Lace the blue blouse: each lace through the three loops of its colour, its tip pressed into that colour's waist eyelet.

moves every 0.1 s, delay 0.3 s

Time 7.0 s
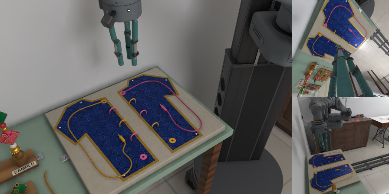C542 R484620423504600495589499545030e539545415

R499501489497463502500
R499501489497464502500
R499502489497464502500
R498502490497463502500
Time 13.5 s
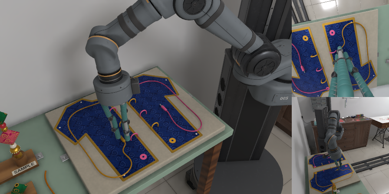C542 R480669391511598485459491409022e522570411

hold
R500501500
hold
hold
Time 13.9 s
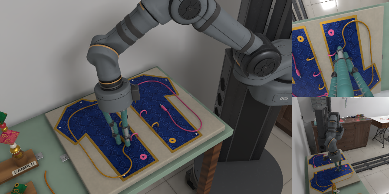C542 R480673391511598484459490410019e521571412

R500500500500500500495
R497499500500502500500
R492496501500506500500
R483495506500516500500
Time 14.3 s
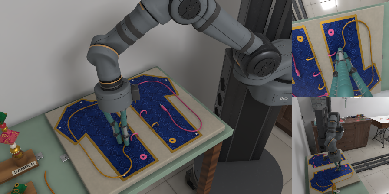C542 R480673391511598484459490410012e521571412

R474496512500527500500
R471498520500534500500
R473500525500537500500
R476500527500538500500
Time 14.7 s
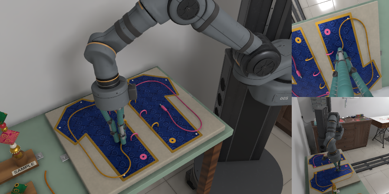C542 R475672393508598483444490418012e519572414

R478500527501538500500
R480500527501537500500
R484500528501537501500
R489500529501537501500
